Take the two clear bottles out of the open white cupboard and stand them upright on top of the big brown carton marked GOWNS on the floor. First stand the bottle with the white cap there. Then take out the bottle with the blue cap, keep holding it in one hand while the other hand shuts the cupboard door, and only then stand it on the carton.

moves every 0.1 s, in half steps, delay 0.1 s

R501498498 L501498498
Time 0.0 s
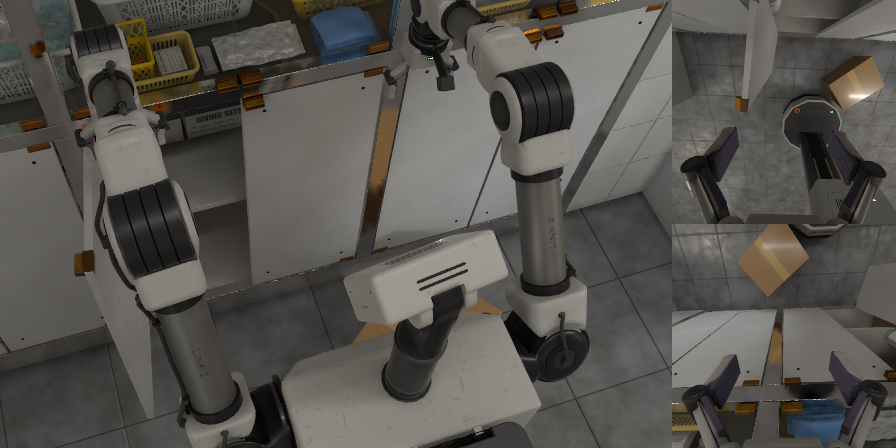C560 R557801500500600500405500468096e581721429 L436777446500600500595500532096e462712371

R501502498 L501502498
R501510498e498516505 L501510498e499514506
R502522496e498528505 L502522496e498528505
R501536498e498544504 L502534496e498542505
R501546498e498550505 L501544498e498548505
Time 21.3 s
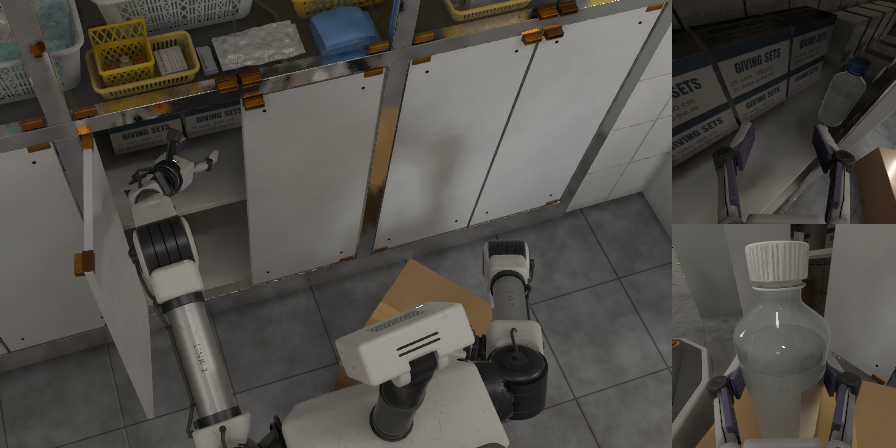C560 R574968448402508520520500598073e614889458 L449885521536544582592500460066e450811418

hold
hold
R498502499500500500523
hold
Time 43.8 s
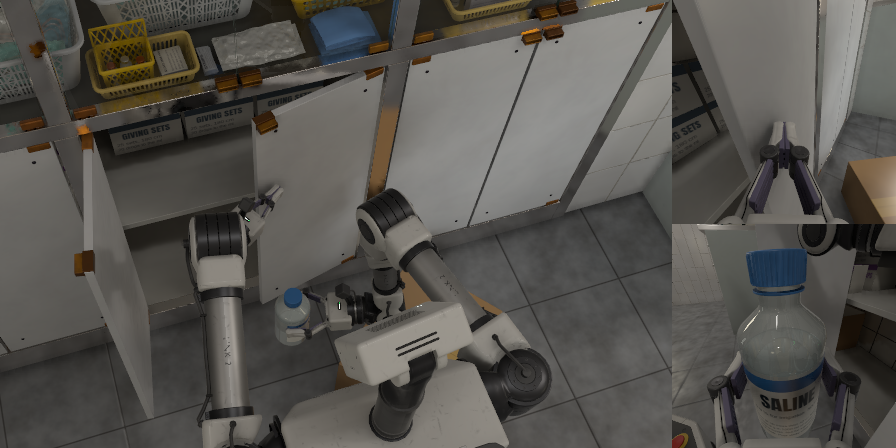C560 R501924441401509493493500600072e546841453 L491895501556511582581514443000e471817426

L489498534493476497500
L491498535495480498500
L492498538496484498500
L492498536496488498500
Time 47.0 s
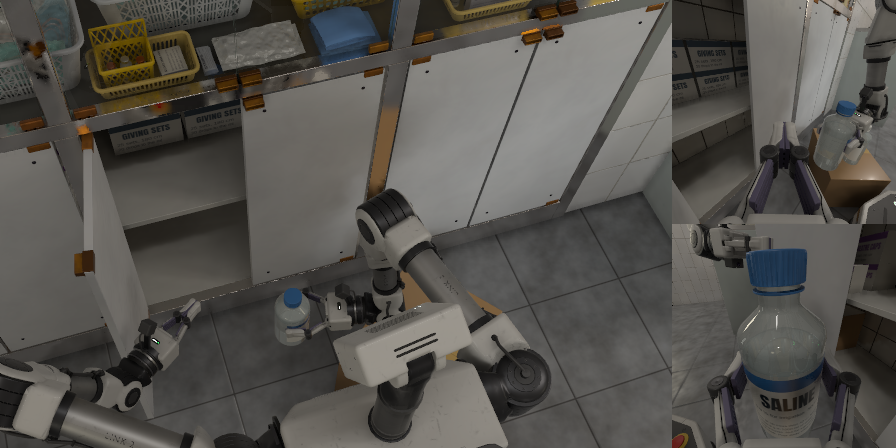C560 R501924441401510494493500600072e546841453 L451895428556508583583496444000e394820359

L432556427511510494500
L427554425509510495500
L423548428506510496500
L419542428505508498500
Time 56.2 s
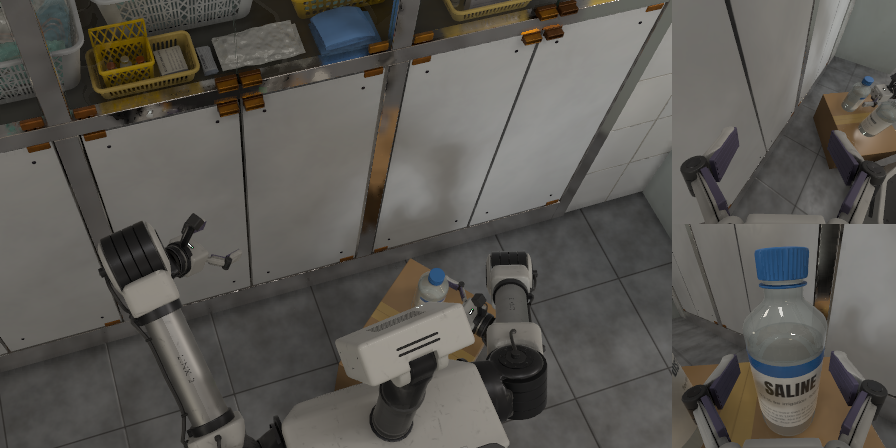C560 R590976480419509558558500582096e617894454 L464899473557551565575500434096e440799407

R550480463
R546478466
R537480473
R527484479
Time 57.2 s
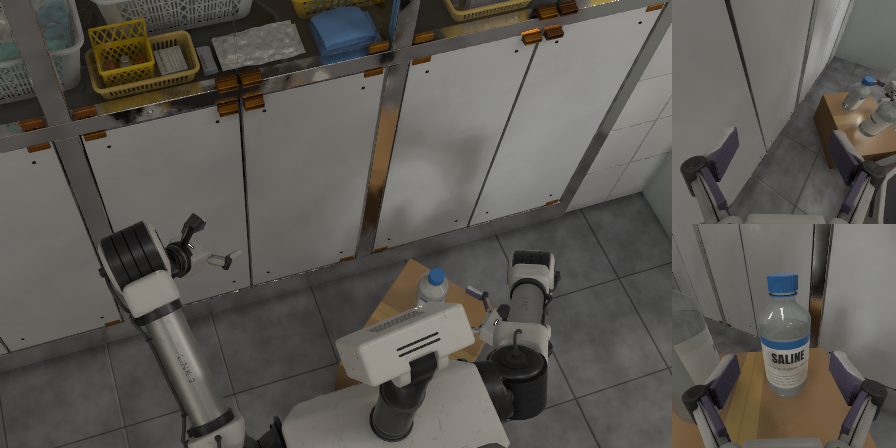C560 R603971472419509557558500582096e628891453 L464899473557551565575500434096e440799407

R515488496
R532476493
R551464488
R559458487
R559458485
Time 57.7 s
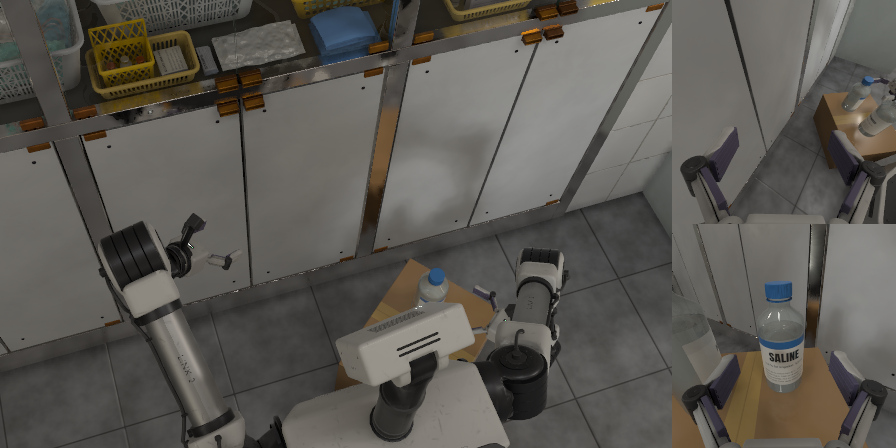C560 R608967470419509558558500582096e633888453 L464899473557551565575500434096e440799407

R554460487
R544468489
R532474493
R518484495
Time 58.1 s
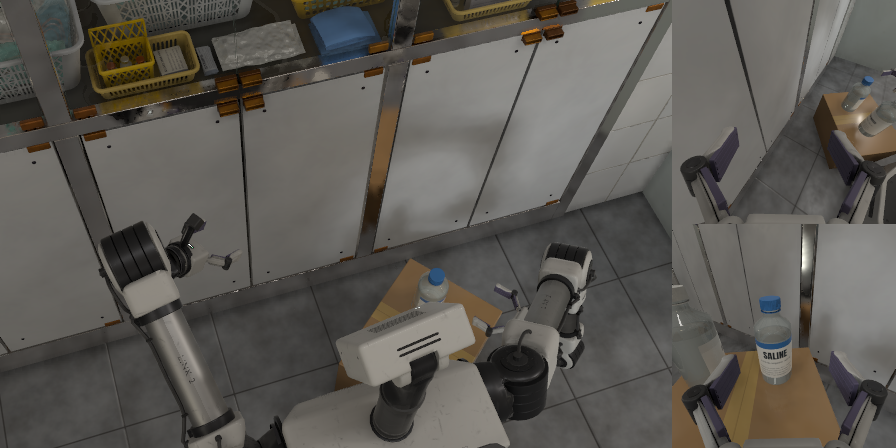C560 R619960468419509558558500582096e644880451 L464899473557551565575500434096e440799407

hold
hold
hold
hold
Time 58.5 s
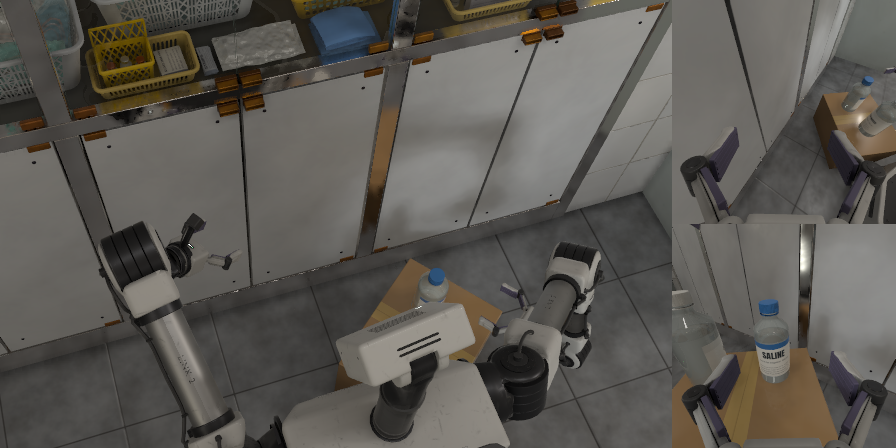C560 R621958468419509557558500582096e646879450 L464899473557551565575500434096e440799407

hold
hold
hold
hold
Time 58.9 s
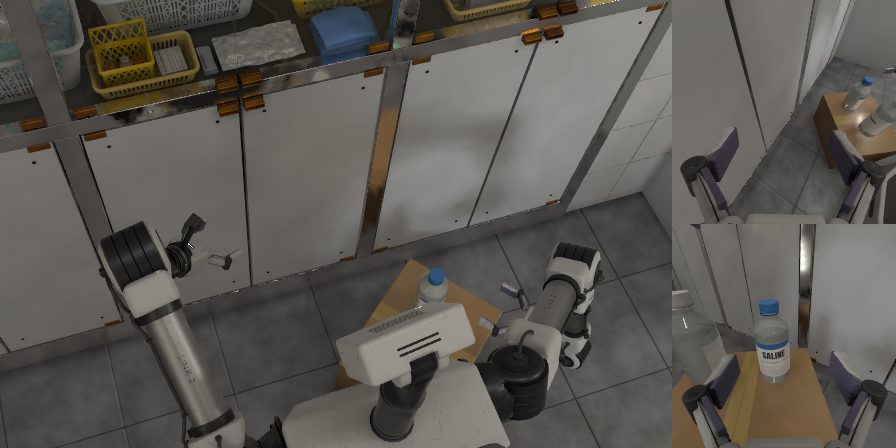C560 R621958468419509557558500582096e646879450 L464899473557551565575500434096e440799408

hold
hold
hold
hold
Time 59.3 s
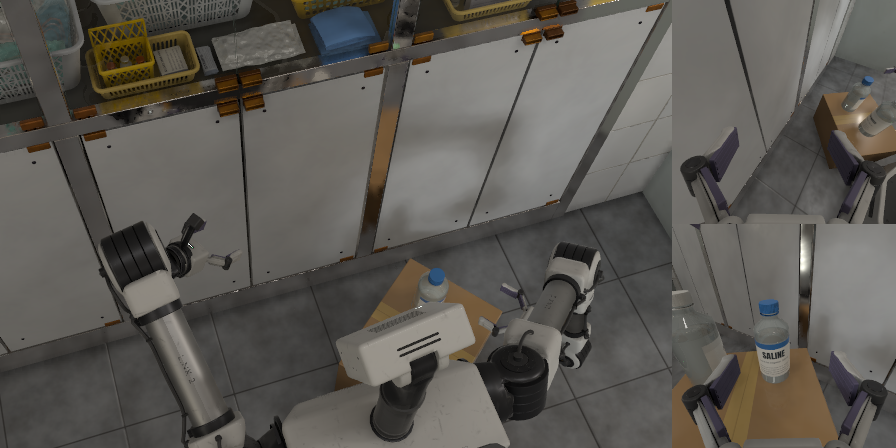C560 R621958468419509557558500582096e646879450 L464899473557551565575500434096e440799408

done
